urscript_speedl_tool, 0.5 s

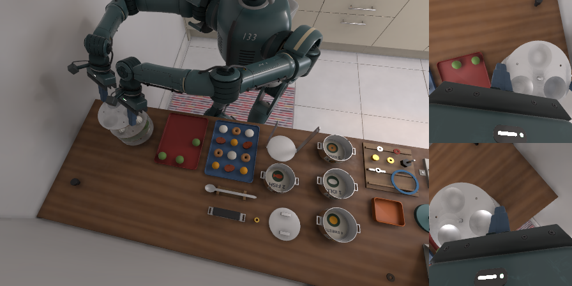R -487 636 464, -33 86 -38, -77 -1 64, 0. L -348 633 349, -29 86 -41, -79 2 62, 0. Base. Camera 833, -5 93 37, 100 6 0

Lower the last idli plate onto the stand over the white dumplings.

speedl(in_tool([-0.030, 0.000, 0.053, 0.00, 0.00, 0.00]), a=5) # right
rq_move(255) # right
speedl(in_tool([-0.030, 0.000, 0.054, 0.00, 0.00, 0.00]), a=5) # left
rq_move(254) # left
set_base([0.000, 0.000, 0.000])
